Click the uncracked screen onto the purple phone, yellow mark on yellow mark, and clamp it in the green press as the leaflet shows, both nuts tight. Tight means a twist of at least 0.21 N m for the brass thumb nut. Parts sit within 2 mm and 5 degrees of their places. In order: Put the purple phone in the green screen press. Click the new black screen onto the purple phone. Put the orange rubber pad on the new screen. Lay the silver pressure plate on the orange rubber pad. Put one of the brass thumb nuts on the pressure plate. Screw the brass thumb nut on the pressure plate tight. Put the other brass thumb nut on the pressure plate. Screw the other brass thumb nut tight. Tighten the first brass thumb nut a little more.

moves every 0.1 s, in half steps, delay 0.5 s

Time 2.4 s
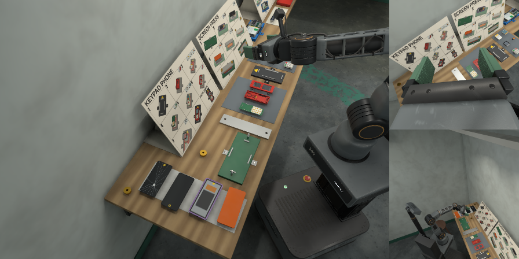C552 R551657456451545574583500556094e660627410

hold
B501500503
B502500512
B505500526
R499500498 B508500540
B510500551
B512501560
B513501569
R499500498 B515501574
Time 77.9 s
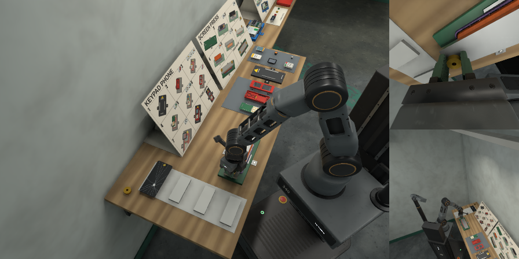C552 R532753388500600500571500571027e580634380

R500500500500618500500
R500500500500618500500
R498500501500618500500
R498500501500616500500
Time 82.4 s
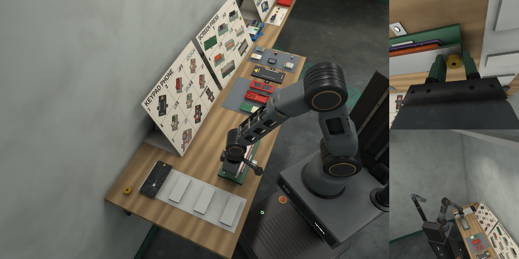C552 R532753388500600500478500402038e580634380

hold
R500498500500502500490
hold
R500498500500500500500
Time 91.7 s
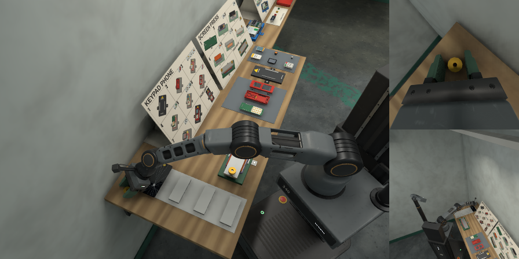C552 R428760372436570470458500591036e537690381

R506484503
R520466512
R552452529
R586456543500498500500
R607462552502496499500
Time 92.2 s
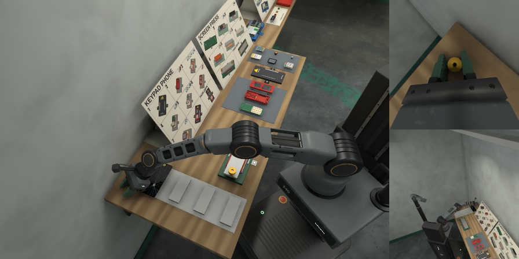C552 R428760372436570470457500591029e537690381

R615470555
R617478554499496498500
R618480555499496498500
R616482556499496498500
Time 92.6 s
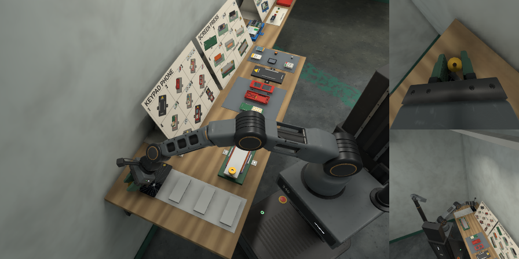C552 R438752377436570469457500590029e542674384

R618484555499496498500
R618488555500496500500
R618488555500496500500
R616490556499496498500
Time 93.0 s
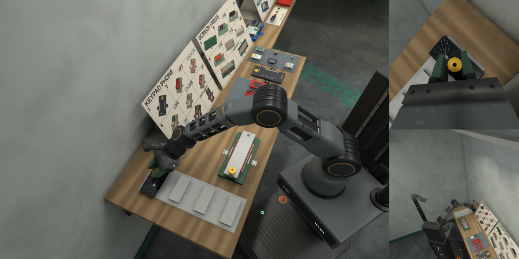C552 R462747389437570468455500589029e555655389

R616490556499496498500
R618492555500496500500
R618492555500496500500
R616494556501496497500
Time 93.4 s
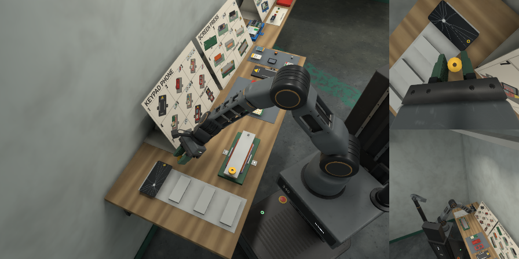C552 R486744400437570467453500588029e568644395

R616496556501496497500
R618498555500496500500
R616500556500496500500
R607502552
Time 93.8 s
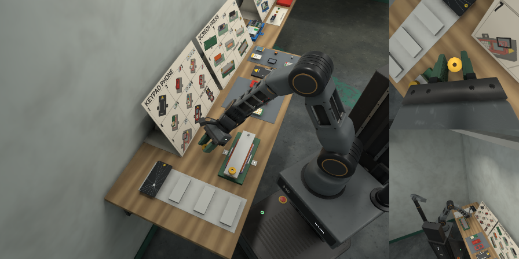C552 R511742412438570465451500587029e581638400

R594506545499496498500
R570510533
R544512524
R520508512
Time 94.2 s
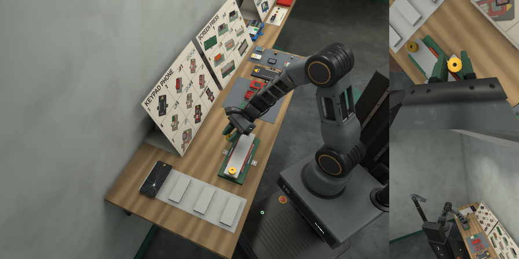C552 R535741423439570464449499586029e592635404

hold
hold
hold
hold
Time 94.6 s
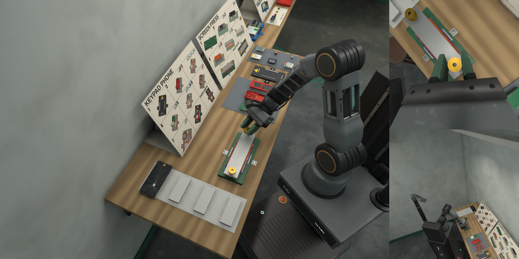C552 R550743431440571463448500585029e599636409

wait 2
R500504500
R500510500
R501518502
R501522502
R500520500
R500516500
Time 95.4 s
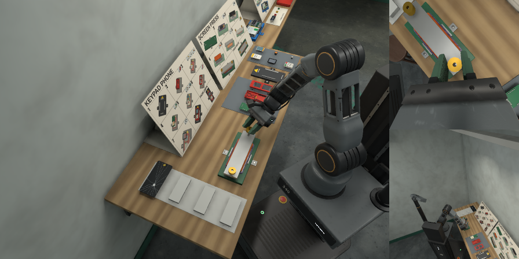C552 R551744431440571463448500585029e599636410

R500510500
R500506500
hold
hold
